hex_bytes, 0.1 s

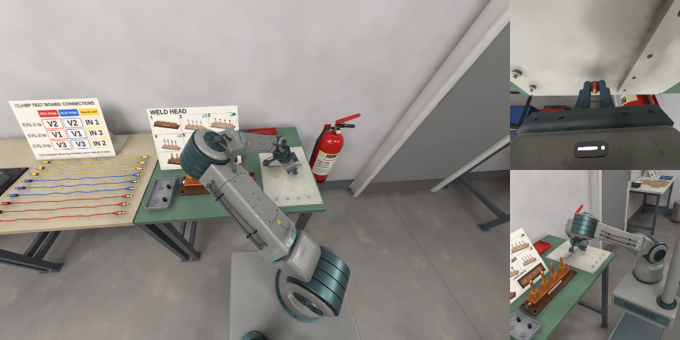R 195 644 543, 50 86 10, -21 0 98, 15. Base. Head -2 50. Camera 678, 0 76 65, 100 0 0

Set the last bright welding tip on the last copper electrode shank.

7E7805810808741828FF5800800800800800
